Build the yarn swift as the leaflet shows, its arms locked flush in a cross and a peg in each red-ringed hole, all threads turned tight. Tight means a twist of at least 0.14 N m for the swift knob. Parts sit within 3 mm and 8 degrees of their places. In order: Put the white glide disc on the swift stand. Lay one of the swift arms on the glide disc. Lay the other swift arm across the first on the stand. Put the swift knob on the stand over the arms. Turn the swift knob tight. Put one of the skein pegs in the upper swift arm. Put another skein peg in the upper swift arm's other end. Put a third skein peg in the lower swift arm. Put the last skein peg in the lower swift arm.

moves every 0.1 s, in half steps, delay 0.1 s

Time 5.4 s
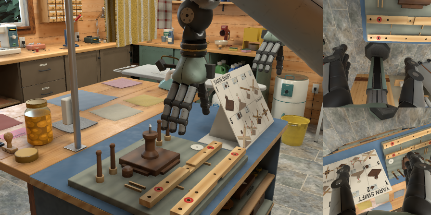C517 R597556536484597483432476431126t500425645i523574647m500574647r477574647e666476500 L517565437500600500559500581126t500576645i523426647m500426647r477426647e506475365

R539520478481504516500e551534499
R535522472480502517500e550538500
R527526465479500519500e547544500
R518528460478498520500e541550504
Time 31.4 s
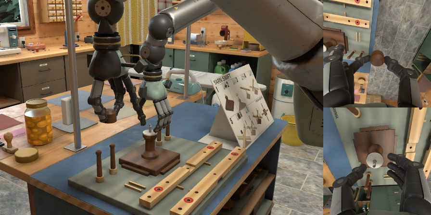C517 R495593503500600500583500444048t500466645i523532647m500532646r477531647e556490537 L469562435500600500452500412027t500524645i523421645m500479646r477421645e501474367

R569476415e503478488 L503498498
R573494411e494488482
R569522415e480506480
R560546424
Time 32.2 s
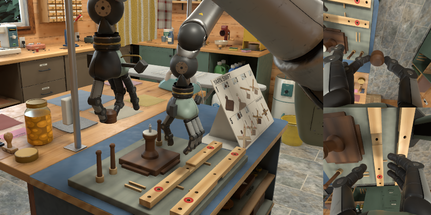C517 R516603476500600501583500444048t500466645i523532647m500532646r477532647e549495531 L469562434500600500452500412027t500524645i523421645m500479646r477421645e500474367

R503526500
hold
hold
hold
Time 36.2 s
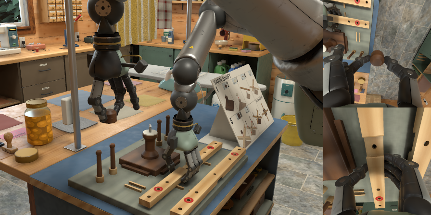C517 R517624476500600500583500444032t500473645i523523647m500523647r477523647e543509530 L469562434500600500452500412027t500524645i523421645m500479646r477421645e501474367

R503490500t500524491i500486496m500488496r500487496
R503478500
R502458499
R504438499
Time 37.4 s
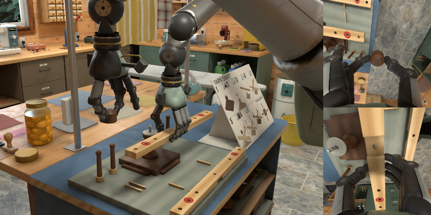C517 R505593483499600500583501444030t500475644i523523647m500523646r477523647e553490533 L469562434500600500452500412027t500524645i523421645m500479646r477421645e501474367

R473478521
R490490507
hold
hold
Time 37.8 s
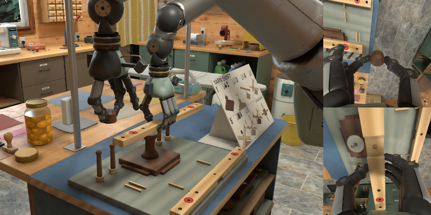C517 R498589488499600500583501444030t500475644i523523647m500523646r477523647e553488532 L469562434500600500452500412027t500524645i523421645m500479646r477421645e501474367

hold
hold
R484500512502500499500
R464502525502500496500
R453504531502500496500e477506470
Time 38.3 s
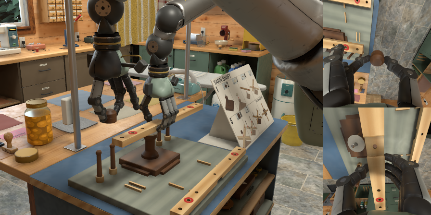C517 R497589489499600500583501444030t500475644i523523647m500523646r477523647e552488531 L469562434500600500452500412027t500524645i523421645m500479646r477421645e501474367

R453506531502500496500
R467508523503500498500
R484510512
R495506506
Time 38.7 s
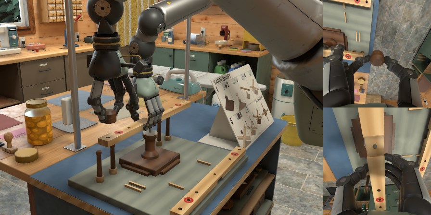C517 R487591495503600501583499444030t500475644i523523647m500523646r477523647e548490526 L469562434500600500452500412027t500524645i523421645m500479646r477421645e500474367

R501500502500500500500
hold
hold
hold
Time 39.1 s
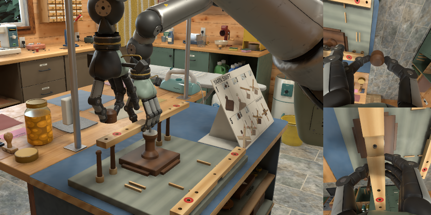C517 R486592496503600501583499444030t500475644i523523647m500523646r477523647e547491526 L469562434500600500452500412027t500524645i523421645m500479646r477421645e501474367

hold
R504500499
R504502499
R503504500
R503506500
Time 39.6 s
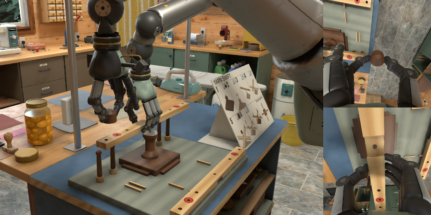C517 R486593495503600501583499444030t500475644i523523647m500523646r477523647e547492526 L469562434500600500452500412027t500524645i523421645m500479646r477421645e501474367

R503506500
hold
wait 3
R503498500
R503502500
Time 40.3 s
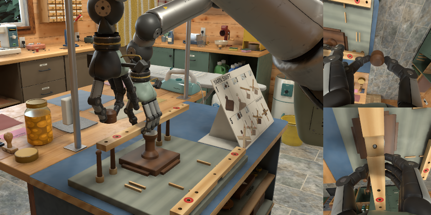C517 R486594495503600501583499444030t500475644i523523647m500523646r477523647e547492526 L469562434500600500452500412027t500524645i523421645m500479646r477421645e501474367

R503506500
R503506500
R503506500
R503508500
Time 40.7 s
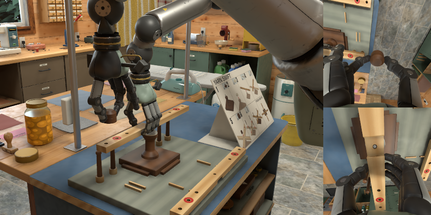C517 R486596495503600501583499444030t500475644i523523647m500523646r477523647e546493526 L469562434500600500452500412027t500524645i523421645m500479646r477421645e501474367

R503508500
R506508501
R506508501
R503508500
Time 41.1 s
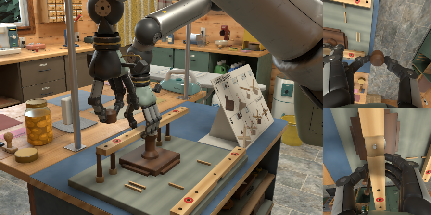C517 R486598495503600501583499444030t500475644i523523647m500523646r477523647e546494526 L469562434500600500452500412027t500524645i523421645m500479646r477421645e501474367

R503508500
R503506500
hold
hold
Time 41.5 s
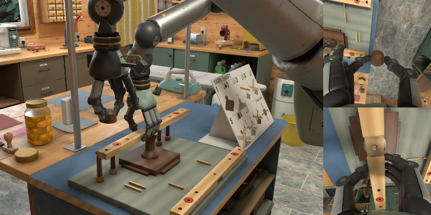C517 R486600495503600501583499444030t500475644i523523647m500523646r477523647e545496526 L469562434500600500452500412027t500524645i523421645m500479646r477421645e501474367

Rt500517494i500489496m500490497r500490497
R503498500t500506498i500496499m500497499r500497499
Rt500499500i500501500m500501500r500501500
hold
Ri500501500m500501500r500501500
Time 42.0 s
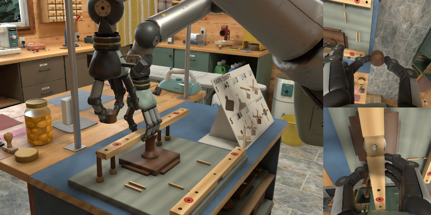C517 R486600495503600502583499444033t500473645i523524647m500524647r477524647e545496526 L469562434500600500452500412027t500524645i523421645m500479646r477421645e501474367

Rt500499500i500501500m500501500r500501500
R503498500t500497500i500503500m500503500r500503500
Rt500493500i500508500m500507500r500508500
Rt500492500r500507500
Rt500495500
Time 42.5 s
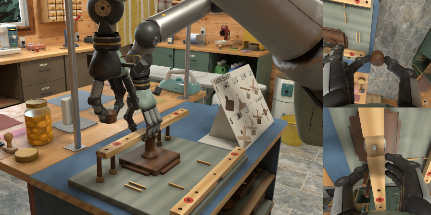C517 R486600495503600502583499444039t500471645i523527647m500527647r477527647e545496526 L469562434500600500452500412027t500524645i523421645m500479646r477421645e500474367

Rt500498500i500502499
R503494500
R504474499
R514452495
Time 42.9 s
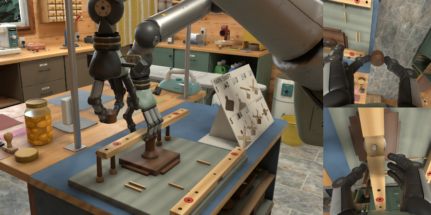C517 R486599495503600502583499444048t500466645i523532647m500532647r477532647e545495526 L469562434500600500452500412027t500524645i523421645m500479646r477421645e501474367

R539446475
R567454456
R586472445498500501500e526474518
R593490437e518484514
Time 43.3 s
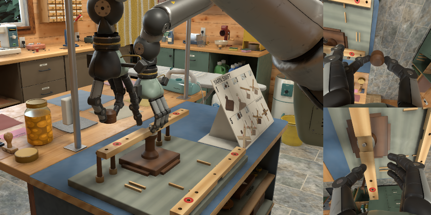C517 R493590490502600502583499444048t500466645i523532646m500532647r477532647e550489528 L469562434500600500452500412027t500524645i523421645m500479646r477421645e501474367

R596500434498500501500e510492510
R594502436
R594502436498500501500
R593504437
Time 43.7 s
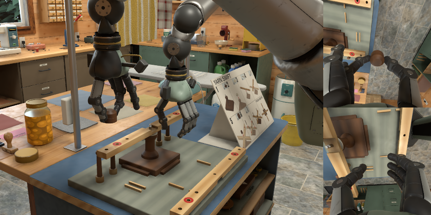C517 R513588476501600501583500444048t500466645i523532646m500532647r477532647e553486531 L469562434500600500452500412027t500524645i523421645m500479646r477421645e500474367

R586524442
R577548449498498501500e472524473
R549572468e466540475
R523586487e464558482
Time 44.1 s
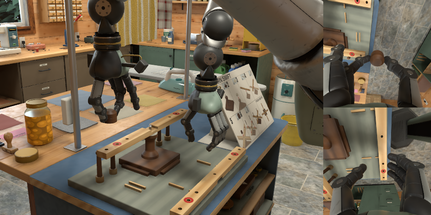C517 R532594464500600501583501445048t500466645i523532646m500532647r477532647e549488527 L469562434500600500452500412027t500524645i523421645m500479646r477421645e500474367

R508576497e471556492
R503556500e482542496
R501526502
R504506502500500500500
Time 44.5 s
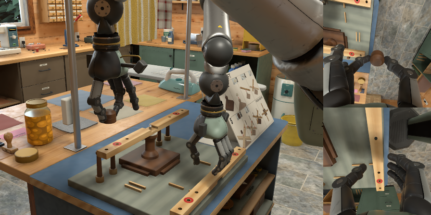C517 R534610462500600500583500445048t500466645i523532646m500532647r477532647e543499524 L469562434500600500452500412027t500524645i523421645m500479646r477421645e500474367

R504498502
hold
R503502500
R504518502
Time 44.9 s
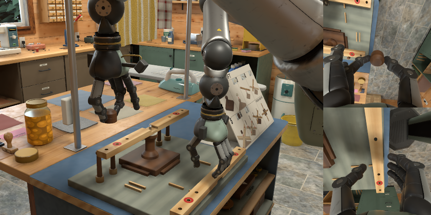C517 R534611462500600500583500445048t500466645i523532646m500532647r477532647e543500524 L469562434500600500452500412027t500524645i523421645m500479646r477421645e501474367

R507534502
R507540502
R504540502
R503540500
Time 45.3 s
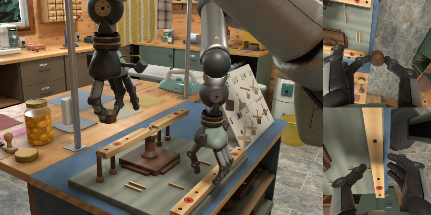C517 R535617462500600500583500445048t500466645i523532646m500532647r477532647e541504523 L469562434500600500452500412027t500524645i523421645m500479646r477421645e501474367

R502534499
R503520500
hold
hold
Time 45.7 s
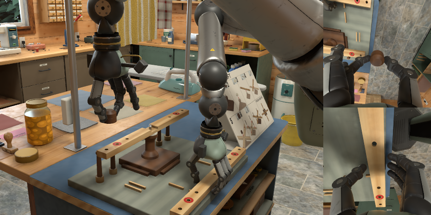C517 R535624462500600500583500445048t500466645i523532646m500532647r477532647e539510522 L469562434500600500452500412027t500524645i523421645m500479646r477421645e501474367

hold
Rt500503500i500497500m500496500r500496500
Rt500505500i500495500m500495500r500495500
Rm500495500r500495500
Rt500505500i500495500m500495500r500495500
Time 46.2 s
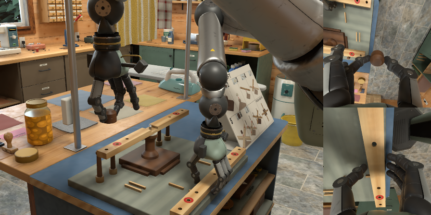C517 R535624462500600500583500445042t500468645i523529646m500528647r477529647e539510522 L469562434500600500452500412027t500524645i523421645m500479646r477421645e501474367

Rt500505500i500495500m500495500r500495500
Rt500505500m500495500r500495500
Rt500505500i500496500m500495500r500495500
Rt500499500i500496500m500500499r500499500
Rt500501500i500501500m500499500r500499500
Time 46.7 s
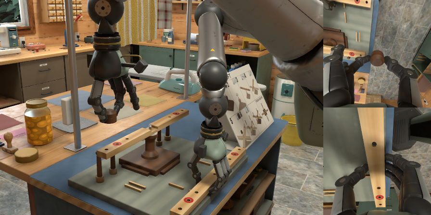C517 R535624462500600500583500445034t500472645i523524647m500524647r477524647e539510522 L469562434500600500452500412027t500524645i523421645m500479646r477421645e501474367

Rt500509497i500497499m500495498r500495498
Rt500519494i500493498m500490498r500490497
Rt500525490i500488496m500487496r500487495
R503492500t500523491r500487496
R503478500m500487496
R503458500i500488497e510464503
R504436499
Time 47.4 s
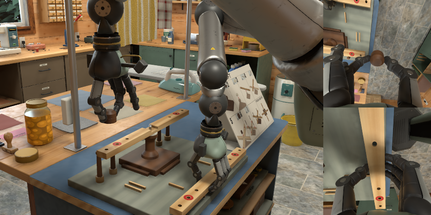C517 R535622462500600500583500445030t500475644i523523646m500523646r477523646e540509523 L469562434500600500452500412027t500524645i523421645m500479646r477421645e501474367

R504416499500496500500
R503406500500488500500
R501400502502478499500
R501402502502470499500
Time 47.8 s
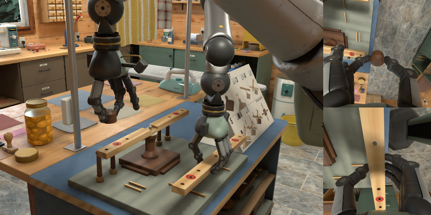C517 R535603462499600500587500450030t500475644i523523647m500523646r477523646e547492526 L469562434500600500452500412027t500524645i523421645m500479646r477421645e501474367

R493418513502460499500e539440515
R479446529502450499500e536460521
R466472541500444500500e529480525
R457488553500442500500e524492525
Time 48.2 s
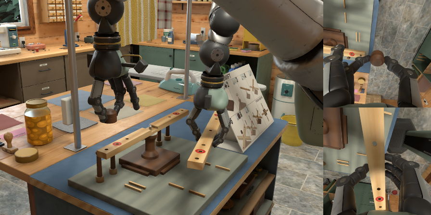C517 R532589465500600500597500475030t500475644i523523647m500523646r477523646e553484529 L469562434500600500452500412027t500524645i523421645m500479646r477421645e500474367

R454496558502442499500e520496523
R454498558502440499500e516498518
R452498556501440502500e514496515
R452498556501438502500
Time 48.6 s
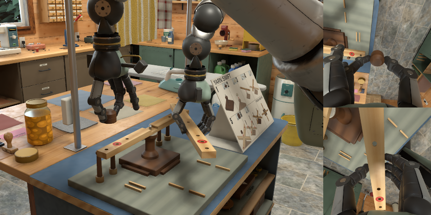C517 R521588479501600499597500525030t500475644i523523647m500523646r477523646e559482535 L469562434500600500452500412027t500524645i523421645m500479646r477421645e501474367

R455498557501438502500
R454498558501440502500
R456498554501444502500
R459498549500446500500
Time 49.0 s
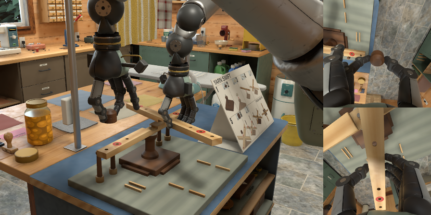C517 R510588491500600499576500564030t500475644i523523647m500523646r477523646e560482537 L469562434500600500452500412027t500524645i523421645m500479646r477421645e501474367

R469502539501458502500
R483512523501474502500
R493516510501488502500e488506491
hold
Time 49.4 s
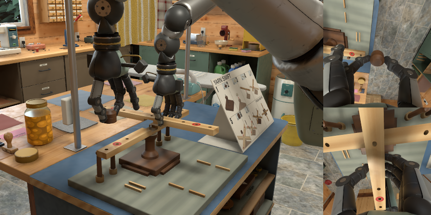C517 R504590498501600499558501582030t500475644i523523647m500523646r477523646e560482537 L469562434500600500452500412027t500524645i523421645m500479646r477421645e501474367

R502498499501498502500
hold
R504498499
R503500500504500502500
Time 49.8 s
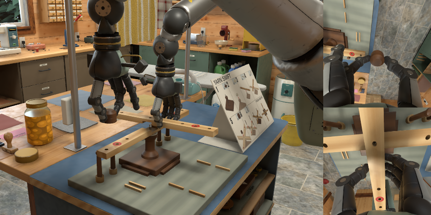C517 R504591498500600499555500583030t500475644i523523647m500523646r477523646e559482536 L469562434500600500452500412027t500524645i523421645m500479646r477421645e501474367

R502506499508500507500
R502508496509500508500
R502510496
R502508499
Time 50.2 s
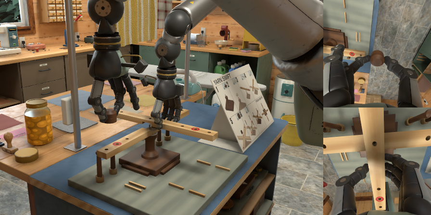C517 R504592498497600504555499583030t500475644i523523647m500523646r477523646e558482535 L469562434500600500452500412027t500524645i523421645m500479646r477421645e501474367

R503504500t500522492i500487495
hold
hold
hold
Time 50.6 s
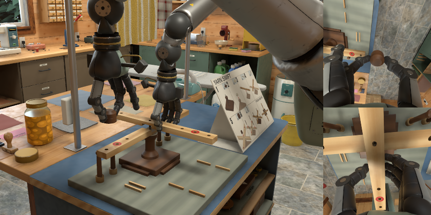C517 R503594498497600504555498583030t500475644i523523646m500523646r477523646e558483534 L469562434500600500452500412027t500524645i523421645m500479646r477421645e501474367

R503498500
hold
R503502500
R503504500
R504506499
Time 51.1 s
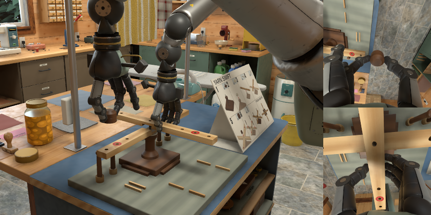C517 R504595498497600504555498583030t500475644i523523646m500523646r477523646e557483535 L469562434500600500452500412027t500524645i523421645m500479646r477421645e501474367

R503504498
R502502499
R503500500
hold
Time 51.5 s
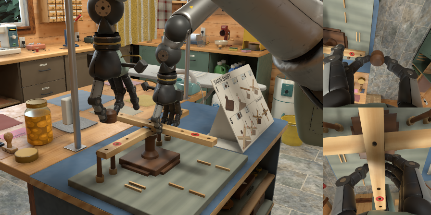C517 R504596498497600504556498583030t500475644i523523646m500523646r477523646e557484535 L469562434500600500452500412027t500524645i523421645m500479646r477421645e501474367

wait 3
R502498499
R502502499
R502506499
R503506500
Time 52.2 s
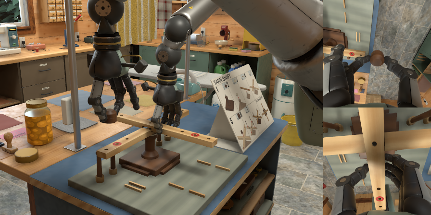C517 R504596498497600504555498583030t500475644i523523646m500523646r477523646e557484535 L469562434500600500452500412027t500524645i523421645m500479646r477421645e501474367

R503506500
R503508500
R503510500
R503508500
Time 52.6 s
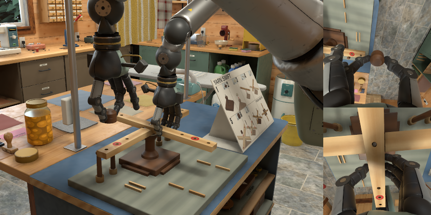C517 R504598498497600504556498583030t500475644i523523646m500523646r477523646e556486535 L469562434500600500452500412027t500524645i523421645m500479646r477421645e501474367

R503496500
hold
hold
hold
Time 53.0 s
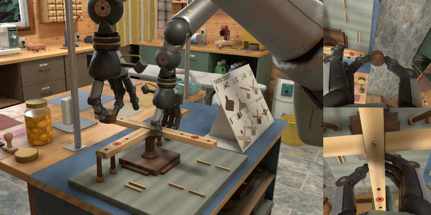C517 R504599498497600504555498583030t500475644i523523646m500523646r477523646e556486535 L469562434500600500452500412027t500524645i523421645m500479646r477421645e501474367

R502496499
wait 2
R501498502
hold
R502500499
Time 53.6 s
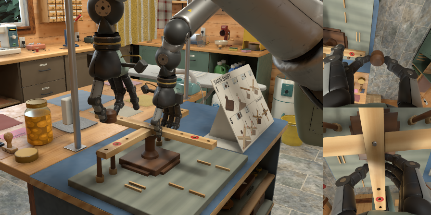C517 R503598498497600504555498583030t500475644i523523646m500523646r477523646e556486535 L469562434500600500452500412027t500524645i523421645m500479646r477421645e501474367

R500500497
R503500498
hold
R506498498
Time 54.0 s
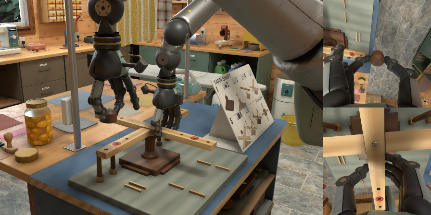C517 R503599498497600504556498583030t500475644i523523646m500523646r477523646e556486535 L469562434500600500452500412027t500524645i523421645m500479646r477421645e501474367

R506498501
hold
R502496503
R501496502
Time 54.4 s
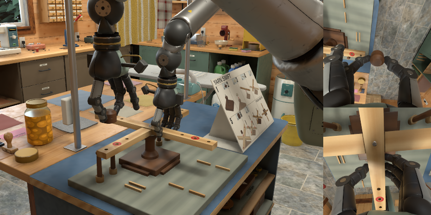C517 R504599498497600504555498583030t500475644i523523646m500523646r477523646e556486535 L469562434500600500452500412027t500524645i523421645m500479646r477421645e501474367

R502498499
hold
hold
hold
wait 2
